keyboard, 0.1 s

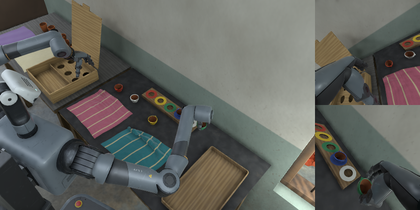R 235 1051 853, 0 100 0, 42 0 91, 45, tips 17 14 124, 26 75 125, 6 76 125, -14 68 121. L -397 908 1117, 0 100 0, -45 0 -89, 96, tips 17 13 122, 29 -106 123, 6 -107 125, -18 -107 121. Base. Camera 1945, 0 73 68, 100 0 0

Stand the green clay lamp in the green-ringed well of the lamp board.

R> a16 w19 q1 x15
